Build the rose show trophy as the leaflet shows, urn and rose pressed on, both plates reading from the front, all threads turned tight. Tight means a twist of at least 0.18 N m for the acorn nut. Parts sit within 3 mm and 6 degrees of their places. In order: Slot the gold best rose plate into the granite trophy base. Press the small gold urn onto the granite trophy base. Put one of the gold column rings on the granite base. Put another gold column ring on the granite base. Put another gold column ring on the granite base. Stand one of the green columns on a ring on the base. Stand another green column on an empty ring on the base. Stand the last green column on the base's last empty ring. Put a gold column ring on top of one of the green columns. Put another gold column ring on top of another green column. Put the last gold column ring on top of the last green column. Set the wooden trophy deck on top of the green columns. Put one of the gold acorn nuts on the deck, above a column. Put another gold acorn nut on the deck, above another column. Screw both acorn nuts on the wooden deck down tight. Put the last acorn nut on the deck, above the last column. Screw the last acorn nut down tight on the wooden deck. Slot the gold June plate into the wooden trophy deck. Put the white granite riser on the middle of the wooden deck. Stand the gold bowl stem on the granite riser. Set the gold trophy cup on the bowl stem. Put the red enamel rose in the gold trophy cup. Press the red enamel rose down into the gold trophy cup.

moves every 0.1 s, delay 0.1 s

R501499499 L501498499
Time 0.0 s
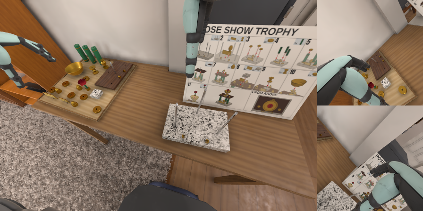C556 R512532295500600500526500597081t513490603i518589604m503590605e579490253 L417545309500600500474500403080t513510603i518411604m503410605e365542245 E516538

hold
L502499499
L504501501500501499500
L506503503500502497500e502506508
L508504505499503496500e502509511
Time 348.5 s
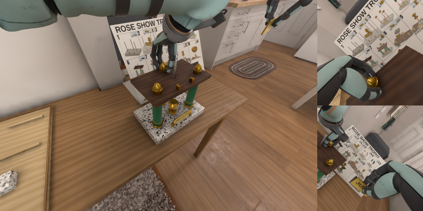C548 R564518329490598514441483579000t512534604i520544605m505546605e614520253 L503548331501600500569500427026t513480604i520442605m505441605e454503273 E500521

L499498498
hold
L499499498500502500500t500498500i500502500m500502500
L499499499500509500500t500496500i500504500m500505500
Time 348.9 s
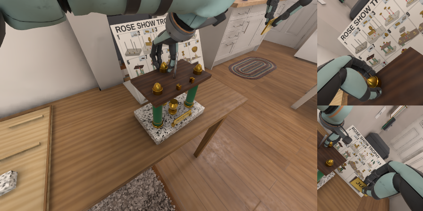C548 R564518329490598514441483579000t512534604i520544605m505546605e614520253 L504548331500600500571500430026t513480604i520442605m505441605e457503272 E500521

L499498499500519500500i500504500
L498499499500533500500t500497500i500503500m500500501
L499499498500545499500t501491498i499504499m500504498
L499499498499550499500t502480493i498509497m499510495
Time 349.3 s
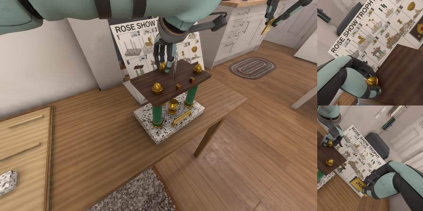C548 R564518329490598514441482579000t512534604i520544605m505546605e614520253 L503548331500600500539500408020t513477604i520445605m505444606e448504274 E500521

L498498499500551500500t502473488i498513495m499515493
L498498499500551499500t501476490i499512496m500513494
L498498499500551499500i499512496m500513495
L499498500500551499500t500479492i499511497
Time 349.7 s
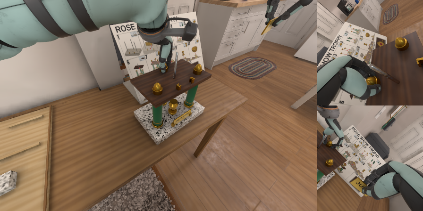C548 R564518329490598514441483579000t512534604i520544605m505546605e614520253 L504548330499600500463500407016t515475604i520446605m505445605e429516279 E500521

L499498500499551499500t499481493i498509497m499511496
L499498500499550500500t498483494i498507498m500509497
L499498500500551500500t498487496i499505498m500507497
L499498500499551499500t497489497i499504499m500505498
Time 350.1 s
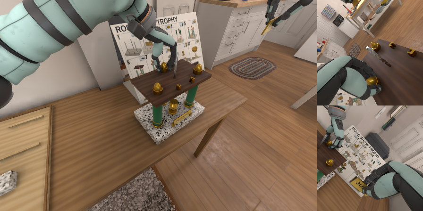C548 R564518329490598514441483579000t512534604i520544605m505546605e615520253 L503548330499600500408499460017t515475604i520446605m505446605e426529283 E500521

L500498499499548499500t497491497i500503499
L500498499500530499500t496492498m500504498
Lm500505498
L500498498500502500500t496488497i499505499m500506498
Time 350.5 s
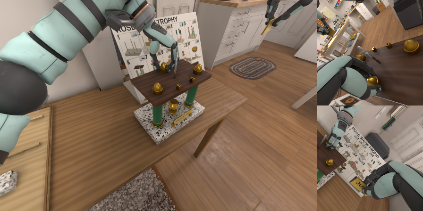C548 R564518329490598514441483579000t512534604i520544605m505546605e614520253 L503548331500600500401500515018t515476604i520446605m505445605e438533285 E500521

Lt497486496i499506499
L499499499m500507497
hold
Li499505498
hold
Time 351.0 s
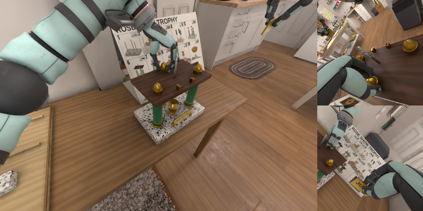C548 R564518329490598514441483579000t512534604i520544605m505546605e615520253 L503548331500600501401500516017t514476604i520447605m505446605e438533285 E500521

L499499499500499500500t497488497i499504499m500506498
L500498499499492500500t499495499i500502500m500502499
L500498500499482500500t500501500i500500501m500499500
L500499500499467500500t500501500i500499500
L500499499499454500500t500501500i500498500m500498500
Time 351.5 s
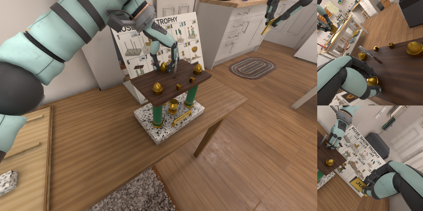C548 R564518329490598514441483579000t512534604i520544605m505546605e614520253 L503548331500600500400500502019t514477605i521446606m505445605e435533285 E500521

L499498498500448500500t500501500i500498500m500498500
L499498497500447500500i500498500
L500498498500448499500
L500498499500448499500i500499500
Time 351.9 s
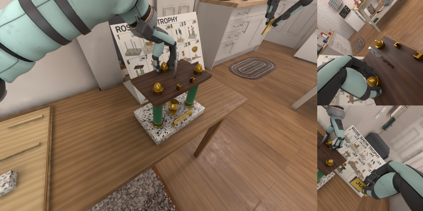C548 R564518329490598514441483579000t512534604i520544605m505546605e615520253 L504548331499600499426499433024t513479605i521443606m505443605e425526282 E500521

L500498499500447500500m500499500
L499498499500446500500
L499498498500446500500
L499498498500447501500
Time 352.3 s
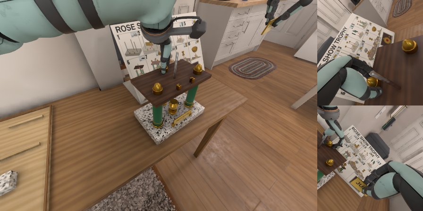C548 R564518329490598514441483579000t512534604i520544605m505546605e614520253 L504548331501600499498499400025t513480605i521443606m505442605e433512278 E500521

L499498498500447501500i499499500
L499498498500448501500
L500497498500465501500
L501497498501487501500
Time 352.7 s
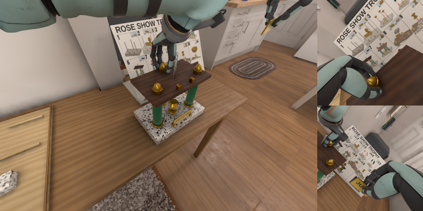C548 R564518329490598514441483579000t512534604i520544605m505546605e614520253 L503548331501600500571499430025t513480605i520442606m505442605e456503272 E500521

L499498498
Lt499500500
hold
hold
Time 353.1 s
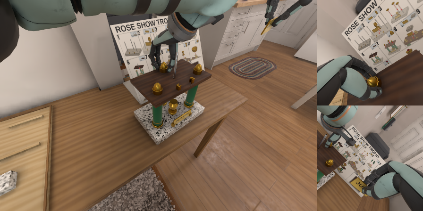C548 R564518329490598514441483579000t512534604i520544605m505546605e614520253 L503548331500600501579500439025t513480605i520442606m505442605e461503271 E500521

L500499499499508500500t500495500i500506500m500504500
L499499499499519500500t500494500m500505500
L498499498500532500500i500506500m500505500
L498499498500543499500t500496499i500503499m500502499
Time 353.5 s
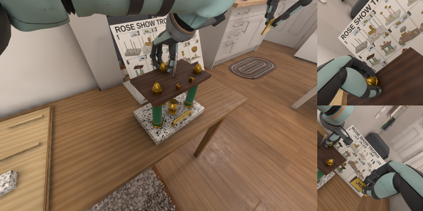C548 R564518329490598514441482579000t512534604i520544605m505546605e614520253 L503548331500600500570500428020t513477605i520445606m505444606e456503272 E500521

L499498499500549499500t500487496i499507498m500505498
L499498499500550500500t501479492i498511496m500509496
L499498499500549500500t501476491i498512496m500510496
L498498499500549499500i498513496m499511496
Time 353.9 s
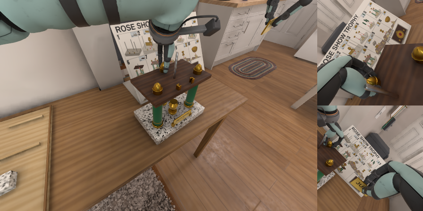C548 R564518329490598514441483579000t512534604i520544605m505546605e614520253 L504548331499600500506500400017t514476605i520447606m505445605e436510277 E500521

L498498499499549499500
L498498500499549499500
L498498500500549499500
L498498500500548499500
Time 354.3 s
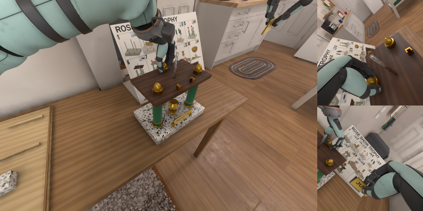C548 R564518329490598514441483579000t512534604i520544605m505546605e614520253 L504548330499600500436499423016t514476605i520447606m504446605e425524281 E500521

L499498500499542499500
L499498500499535499500t498477491
L499498500500530500500
L499498500500526500500
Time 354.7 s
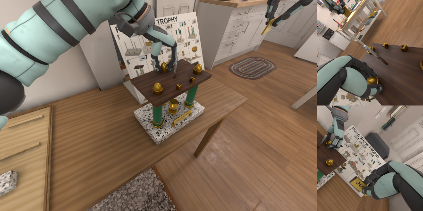C548 R564518329490598514441483579000t512534604i520544605m505546605e614520253 L504548331500600500403500477016t516476605i520447606m504447605e429532284 E500521

L500498500500523500500
L500498500500521500500t494477491m501508496
L500498499500513500500
hold
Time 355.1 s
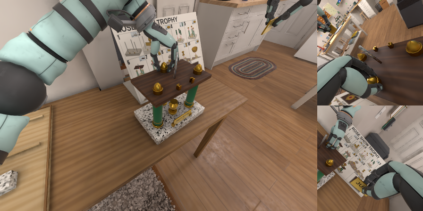C548 R564518329490598514441483579000t512534604i520544605m505546605e615520253 L504548331500600500401500513016t518476605i520446606m505447605e438533285 E500521

hold
L499499498t491477491
hold
hold
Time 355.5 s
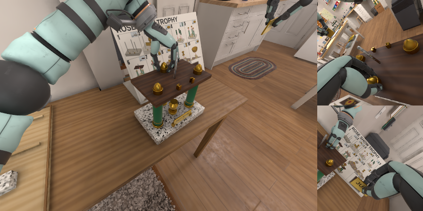C548 R564518329490598514441483579000t512534604i520544605m505546605e615520253 L504548331500600501401500516016t517475605i520447606m506447605e439533285 E500521

hold
L500498499500499500500t494480493i499511496m500507497
L500498499499498500500t496492498i500505499m500503499
L500498499499496500500t500501500i500499500m500499500
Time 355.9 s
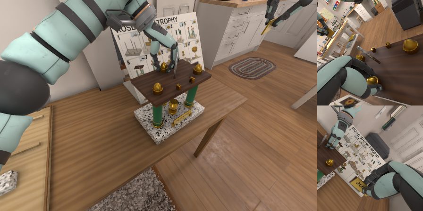C548 R564518329490598514441483579000t512534604i520544605m505546605e615520253 L504548331500600501401500515016t516476605i520447606m506446605e439533285 E500521

L500498499500491500500
L499498499500478500500t500501500i499498500m500498500
L499498498500467500500t499501500i499497500m500497500
L499498498500463500500t499503500i499495500m500495500
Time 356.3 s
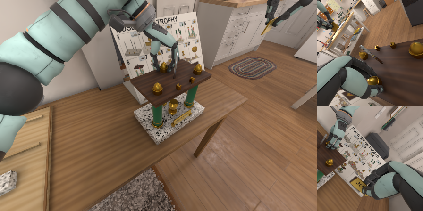C548 R564518329490598514441483579000t512534604i520544605m505546605e614520253 L504548331499600500400499497021t517479605i520445606m506445605e434533285 E500521

L499498498500465499500t498503499i500495499
L499499498500479499500t497502499i500498499m500499500
L499499499500493499500t497500499
Lt498499500
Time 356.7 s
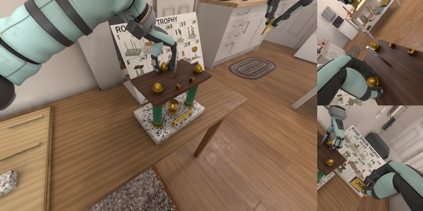C548 R564518329490598514441482579000t512534604i520544605m505546605e615520253 L504548331500600500412500452028t515481604i520440605m506441605e426530283 E500521

hold
hold
Li500501500
hold
L498497499
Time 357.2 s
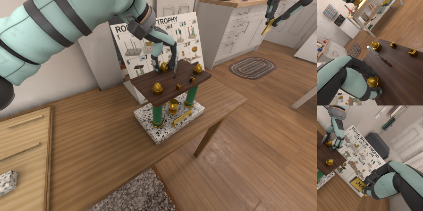C548 R564518329490598514441483579000t512534604i520544605m505546605e615520253 L504548331500600500413500451026t513480604i520441605m506441605e425530283 E500521

hold
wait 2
L499499498t500496500i500504500m500505500
hold
L499499499500501500500t499496500i500504500m500505500
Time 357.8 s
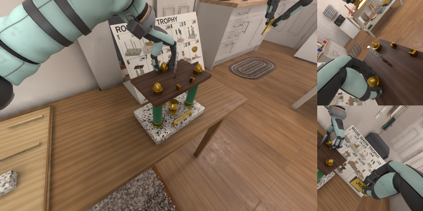C548 R564518329490598514441483579000t512534604i520544605m505546605e614520253 L503548331500600500413500451024t513480604i520442605m506442605e425530283 E500521

Lt499500500i501500500m500501500
Lt501488497i500505499m499505498
L499498498500501500500t503476491i499511496m499511495
L499498498500504500500t504468485i498516494m499515492
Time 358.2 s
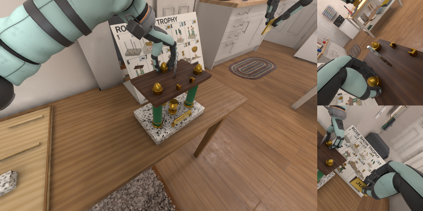C548 R564518329490598514441483579000t512534604i520544605m505546605e614520253 L503548331500600500412500452020t513478604i520445605m506445605e425530283 E500521

L500498499500507500500t504470486m499514493
L500498498500512500500t504470486i497516494m499515493
L500498498500518500500t503470486m500514494
L500498498500523500500i497517494
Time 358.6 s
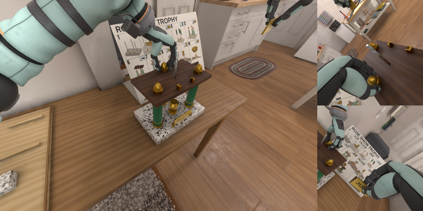C548 R564518329490598514441483579000t512534604i520544605m505546605e615520253 L503548331500600500408500462016t514475604i520445605m504448604e427531283 E500521

L500498498500525500500
L500498497500520500500
L500498496500514500500t497470486i498519493
L500498496500511500500
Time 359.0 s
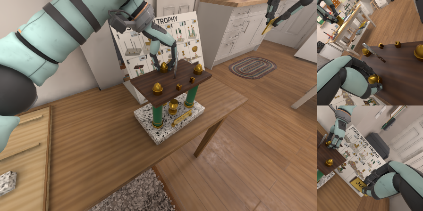C548 R564518329490598514441483579000t512534604i520544605m505546605e615520252 L503548331500600500400500493015t519475604i519444605m505449604e433533284 E500521

L500498496500509500500
L500498496500509500500t495470486m500511495
L499498497500498500500
hold
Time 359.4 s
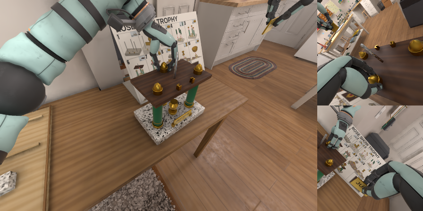C548 R564518328490598514441483579000t512534604i520544605m505546605e615520252 L503548331500600500400500508015t519475604i520444605m504449604e437533284 E500521

Lt494470486i497518493
hold
hold
R489502495 L499498498t497479492i499513496m500508496
R477507491499501499500 Lt499493498i500504499m500502499
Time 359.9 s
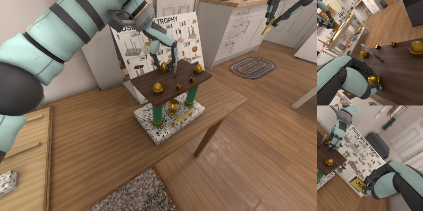C548 R564518329490598514441483579000t512534604i520544605m505546605e615520253 L503548331500600500400500502015t516475604i519444605m504449605e436533285 E500521

R467511487 L499497498t501501500i500499500m500499500
R460513485498501499500 L499495498t500501500i500499500m500498500
R458515484498502499500 L499485498t500501500i500498500m500498500
R456515484498502499500 L497474497t500502500i500498500m500498500
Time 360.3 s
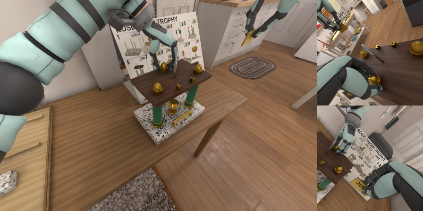C548 R551524324491599512442485580000t512534604i520544605m505546605e613520254 L503547331500600500400500503020t517477604i519442605m504448605e436533285 E500521

R456515484498501499500 L490471490500495500500t499506500i500494500m500493500
R456515484498501499500 L482475483500490500500t497505500i500496500m501493500
R456515484498501499500 L475490478500486500500i500499500m501494500
R459515485498501499500 L471505474500484500500t497501500
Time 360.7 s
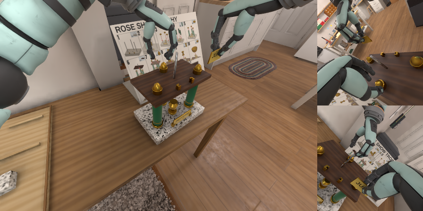C548 R532531317494599510444489582000t512534604i520544605m505546605e607518260 L499537328500600500400500495029t516481604i520438605m504442605e431527283 E500521

R470516489 L469511472500483500500t498501500
R482515493499501500500 L469511471499482499500
R493509496 L470512471499482500500
R498501498 L470512472499483500500
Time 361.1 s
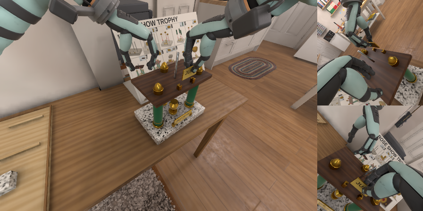C548 R519539313495600507445491583000t512534604i520544605m505546605e602518266 L487541316500600501405501469031t513483604i519439605m505439605e409530277 E500521

L471513472499483500500
L471516472499483500500
L473525475499484500500
L478533479499487500500
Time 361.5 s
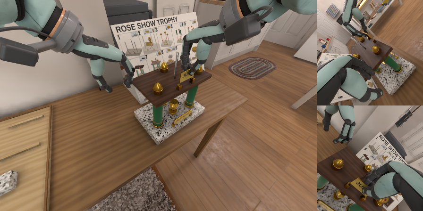C548 R518540313495600507445491583000t512534604i520544605m505546605e601518266 L474547304500600501417501445031t513483604i519439605m505439605e391530264 E500521

L487533487499492501500
L495528494
L499515498
L500503499
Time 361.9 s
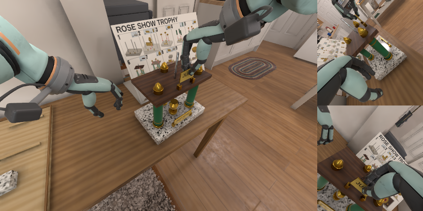C548 R518540313495600507445491583000t512534604i520544605m505546605e601518266 L467562299500600500425500434031t513483604i519439605m505439605e383534256 E500521

hold
hold
hold
Rt501512495i498491496 L501499499
L502499500
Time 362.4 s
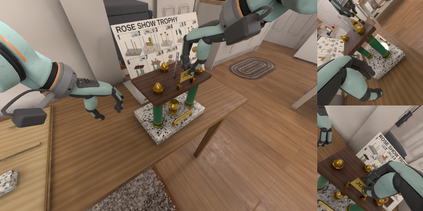C548 R518540313495600507445491583000t512534604i520544605m505546605e601518266 L467563299500600500425500434031t513483604i519439605m505439605e383534256 E500521

hold
hold
hold
R500499499501505498500t503514495i497493497
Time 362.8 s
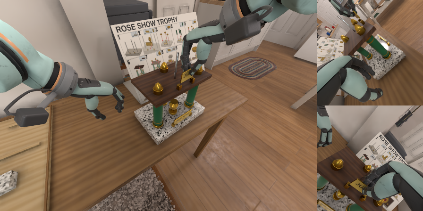C548 R518540313495600507445491583000t511533604i520543605m505545605e601518266 L467563299500600500425500434031t513483604i519439605m505439605e383535257 E500521

R500499499502510497500
R500499499502507498500
R500498499
hold
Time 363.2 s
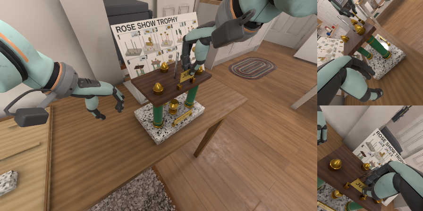C548 R518540313498600510453491588000t511534604i519543605m505545605e600516267 L467563299500600500425500434031t513483604i519439605m505439605e383535257 E500521

Ri499493497
hold
R499499498502499495500
R498499497504497491500
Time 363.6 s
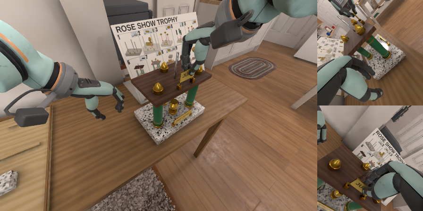C548 R518540313500599510453491588000t511534604i520543605m505546605e599516267 L467563299500600500425500434031t513483604i519439605m505439605e383535257 E500521

R498499497504497493500
R500500498503499496500
R501501499
R500501499
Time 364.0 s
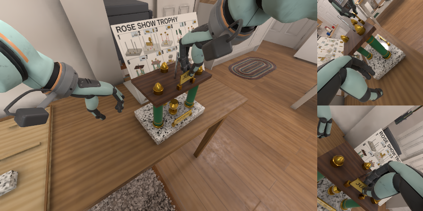C548 R518541312508598515450491586000t512534604i520543605m505546605e597515268 L467563299500600500425500434031t513483604i519439605m505439605e383535257 E500521

R499501498499500501500
R499500498499500502500
R500500499498500503500
R501501499496500505500
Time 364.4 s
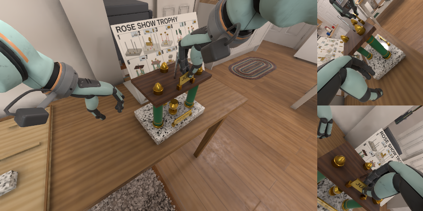C548 R518542312507599514450491586000t511534604i520543605m505545605e597515268 L467563299500600500425500434031t513483604i519439605m505439605e383535257 E500521

R502501500496500506500
R502502500497500505500
R501503500497500504500
R501503499498500503500
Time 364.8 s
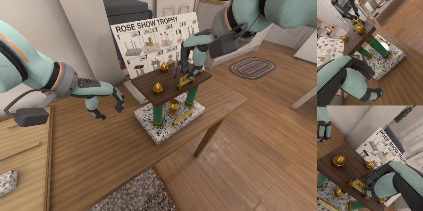C548 R518543313499600508450492587000t511534604i520543605m505545605e600517267 L467563299500600500425500434031t513483604i519439605m505439605e383535257 E500521

R501504499
R501504499
hold
hold
